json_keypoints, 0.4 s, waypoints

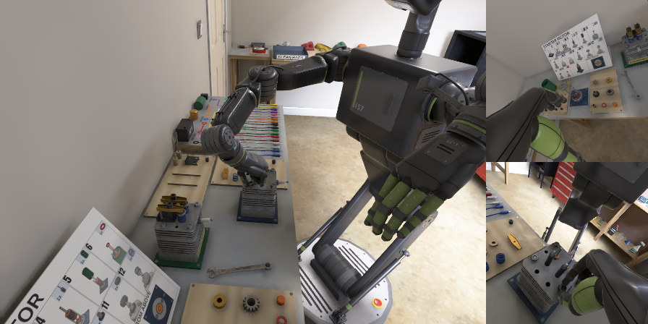R 467 -51 131, -4 -18 -98, -99 16 1, 2, tips 14 35 124, 16 60 125, 7 44 73, -10 40 65, -21 39 58. L 405 345 339, 0 0 -100, -100 0 0, 96, tips 15 12 123, 21 -106 124, 4 -106 125, -13 -107 122, -28 -104 102. Base. Camera 780 530 652, -36 -74 -56, -90 43 2
{"right": {"points": [470.9, -29.5, 249.2, 477.4, -52.4, 131.1, 456.0, -49.0, 131.2], "thumb": [14.3, 35.0, 123.7], "index": [15.6, 59.7, 125.4], "middle": [6.7, 43.7, 73.2], "ring": [-10.0, 40.1, 64.7], "little": [-21.3, 39.4, 58.4]}, "left": {"points": [404.9, 345.6, 458.8, 346.6, 345.2, 338.9, 462.6, 345.3, 338.6], "thumb": [15.0, 12.0, 123.1], "index": [21.1, -105.7, 124.2], "middle": [4.0, -106.2, 125.3], "ring": [-12.6, -106.9, 121.5], "little": [-28.2, -104.4, 102.2]}, "base": [0.0, 0.0, 0.000]}

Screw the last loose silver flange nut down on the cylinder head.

{"right": {"points": [484.2, -40.5, 248.8, 474.1, -60.7, 130.6, 461.5, -45.2, 130.7], "thumb": [16.4, 47.8, 119.5], "index": [17.9, 47.2, 120.2], "middle": [6.7, 43.8, 68.6], "ring": [-9.9, 40.1, 60.0], "little": [-20.4, 40.4, 54.9]}, "left": {"points": [405.2, 344.4, 458.9, 347.1, 344.2, 338.9, 463.1, 344.3, 338.8]}, "base": [0.5, 0.1, 0.000]}
